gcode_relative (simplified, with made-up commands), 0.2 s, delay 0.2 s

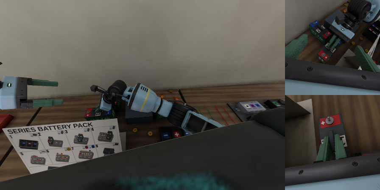R 472 171 142, 7 69 -72, 99 -10 0, 12. L 448 259 337, 36 -74 -57, -90 -43 -1, 110. Base. Camera 126 -17 612, 64 -14 -75, -22 -98 0

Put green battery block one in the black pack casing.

T1 G91 G1 X0.4 Y0.3 Z2.4 A0.0 B0.0 C0.0 S0.5
